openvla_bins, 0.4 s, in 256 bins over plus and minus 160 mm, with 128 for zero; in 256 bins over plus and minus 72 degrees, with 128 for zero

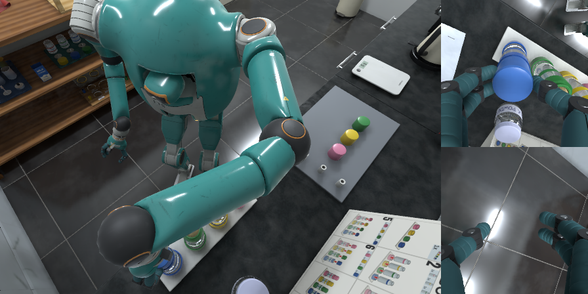R -554 53 1193, -45 68 58, -88 -44 -17, 61, tips 0 -40 146, 12 39 147, -12 38 147. L -131 235 499, -5 52 86, 32 -80 50, 38, tips 0 27 145, 12 -28 146, -12 -28 146. Base. Camera 1536, 3 -51 -86

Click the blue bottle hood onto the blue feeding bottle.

128 128 128 128 128 128 125 128 128 128 128 128 128 128 128 128 128 131 132 128 128 128 45 128 128 128 128 128 128 128 128 128 128 128 128
